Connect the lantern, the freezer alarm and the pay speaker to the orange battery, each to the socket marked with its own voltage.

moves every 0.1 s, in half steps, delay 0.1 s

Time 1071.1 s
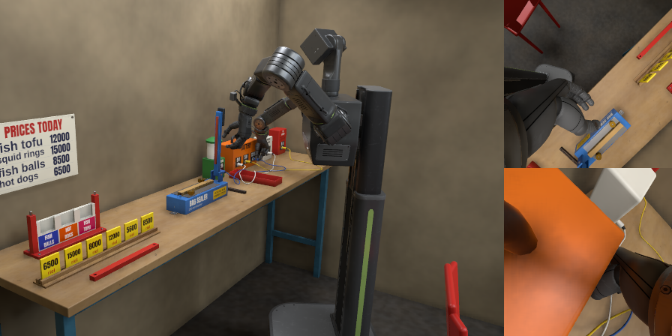C515 R516642841473590466543543579007t510529604i519549605m504549605r492536547l481536543e567552795 L485578639428561533455423545026t512480605i520441605m505442605r491466556l482467550e526512570

R496498501500506500500
Rt506521491m500488494
hold
hold
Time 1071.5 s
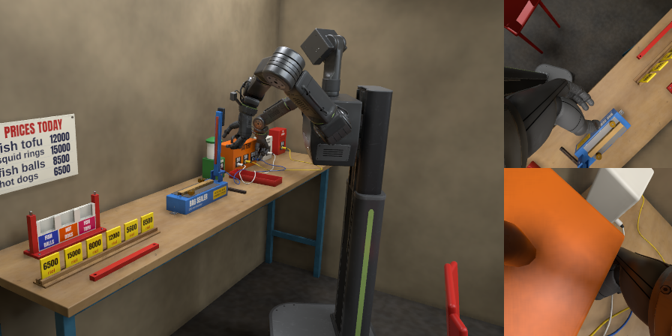C515 R515642841472590467547543577007t510529604i520548605m504549605r492536547l481536543e567554795 L485578639428561533455423545026t512480605i520441605m505442605r491466556l482467550e526512570

R494496500499504501500
R492496500499506501500
R492496500499506501500t507522492
R492496500500506500500
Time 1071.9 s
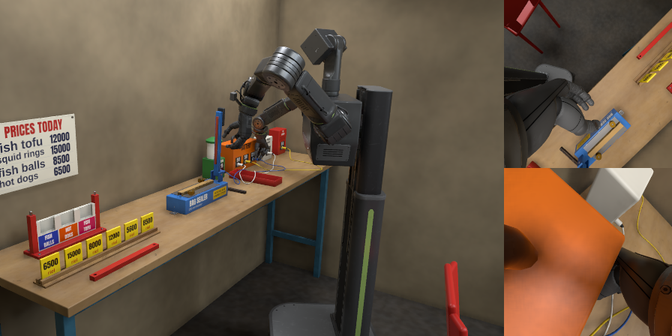C515 R515642841472590467548543576007t510529604i520548605m504549605r492536547l481536543e567554795 L485578639428561533455423545026t512480605i520441605m505442605r491466556l482467550e526512570

hold
R493498501
hold
Rt508522491
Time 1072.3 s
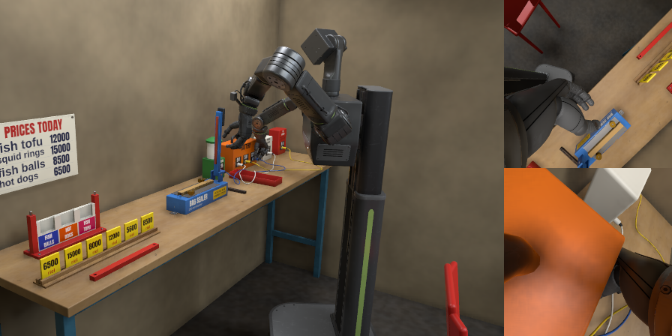C515 R515641841472590467551543575007t510529604i520548605m504549605r492536547l481536543e566555795 L486577639428561533455423545026t512480605i520441605m505442605r491466556l482467550e526512570

hold
hold
R494498500500496503500
R497498497503492503500t509521491
R500498497503488503500
